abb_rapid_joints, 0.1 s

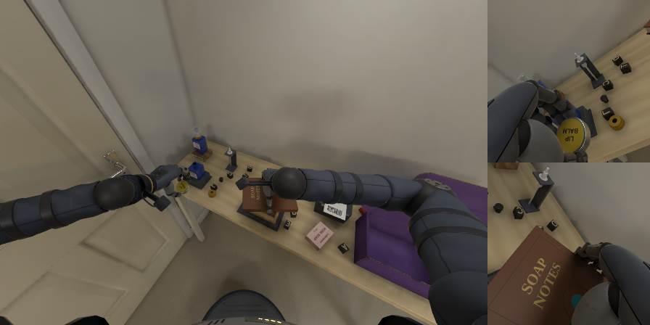R joints 66 37 -81 129 35 -96 85, 451 -82 166, 0 0 -100, 100 0 0, 96, tips 17 -26 116, 21 113 120, 4 113 121, -12 112 119, -28 105 102. L joints 67 76 -86 135 29 -45 60, 468 213 181, 24 -10 -97, -90 36 -26, 40, tips 15 -18 124, 22 -72 126, 4 -73 126, -12 -65 122, -28 -67 110. Torso joints 794. Base. Head 0 46. Camera 132 0 647, 70 0 -72, 0 -100 0
T_ROB_R: MoveAbsJ [66.3,36.6,-80.9,129.0,34.7,-95.5,85.0], vmax, fine, tool0;
T_ROB_R: g_MoveTo 96.0;
T_ROB_R: Set_thumb [16.8,-26.4,116.3];
T_ROB_R: Set_index [21.5,113.3,119.7];
T_ROB_R: Set_middle [4.5,112.6,121.3];
T_ROB_R: Set_ring [-12.1,112.0,119.1];
T_ROB_R: Set_little [-28.2,104.9,101.9];
T_ROB_L: MoveAbsJ [66.8,75.5,-85.8,134.6,29.4,-45.0,60.0], vmax, fine, tool0;
T_ROB_L: g_MoveTo 39.8;
T_ROB_L: Set_thumb [15.0,-17.7,124.3];
T_ROB_L: Set_index [21.6,-72.3,125.7];
T_ROB_L: Set_middle [4.1,-72.6,125.7];
T_ROB_L: Set_ring [-12.4,-65.0,121.7];
T_ROB_L: Set_little [-27.5,-66.7,109.5];
Set_torso [794.5];
Set_base [0.0,0.0,0.0];
Set_head [0.0,45.9];

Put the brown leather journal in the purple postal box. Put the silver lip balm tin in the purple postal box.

T_ROB_R: MoveAbsJ [66.4,36.4,-80.8,129.0,34.9,-95.8,85.1], vmax, fine, tool0;
T_ROB_R: Set_thumb [10.6,-10.5,121.2];
T_ROB_R: Set_index [20.8,87.8,125.7];
T_ROB_R: Set_middle [4.6,102.1,123.1];
T_ROB_R: Set_ring [-11.4,98.7,122.6];
T_ROB_R: Set_little [-28.6,106.2,100.9];
T_ROB_L: MoveAbsJ [66.8,75.7,-85.8,134.6,29.5,-44.8,60.0], vmax, fine, tool0;
T_ROB_L: g_MoveTo 25.2;
T_ROB_L: Set_thumb [17.8,-50.9,114.3];
T_ROB_L: Set_index [20.3,-50.5,119.5];
T_ROB_L: Set_middle [4.7,-58.8,121.6];
T_ROB_L: Set_little [-27.4,-66.5,109.5];
Set_base [0.7,0.1,6.8];
Set_head [0.1,45.8];
